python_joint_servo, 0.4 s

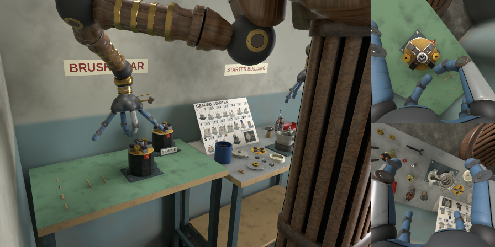R joints 107 64 -77 120 73 -113 -57, 390 -636 1060, 0 0 -100, 44 90 0, 195, tips 0 -110 179, 109 0 179, 0 109 179, -109 0 179. L joints 58 102 -117 106 105 -73 38, 564 374 978, -26 2 -96, -96 4 26, 15, tips 0 17 163, 146 0 158, 0 -17 163, -146 0 157. Torso joints 400. Base. Camera -393 791 1373, 77 -56 -31, -58 -81 3
right.servo_j([1.867, 1.123, -1.342, 2.102, 1.271, -1.974, -0.989])
right.gripper.move(0.195)
right.move_thumb(0.000, -0.110, 0.179)
right.move_index(0.109, 0.000, 0.179)
right.move_middle(0.000, 0.109, 0.179)
right.move_ring(-0.109, 0.000, 0.179)
left.servo_j([1.004, 1.777, -2.044, 1.856, 1.827, -1.273, 0.667])
left.gripper.move(0.015)
left.move_thumb(0.000, 0.017, 0.163)
left.move_index(0.146, 0.000, 0.158)
left.move_middle(0.000, -0.017, 0.163)
left.move_ring(-0.146, 0.000, 0.157)
torso.move(0.400)
base.move(0.000, 0.000, 0.000)

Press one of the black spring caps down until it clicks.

left.servo_j([0.997, 1.775, -2.034, 1.830, 1.864, -1.308, 0.643])
left.move_ring(-0.146, 0.000, 0.158)
